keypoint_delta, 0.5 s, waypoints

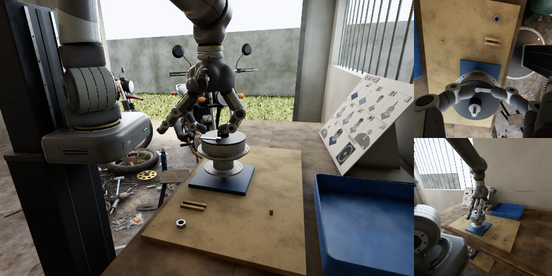R 8 187 579, 0 100 0, -97 0 24, 28, tips 0 -27 158, 30 124 157, 0 25 160, -30 125 157. Camera 361, -1 33 94, 100 3 0

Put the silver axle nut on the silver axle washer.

R424619355494500487503499509t500501500i500500500m500499500r500500500
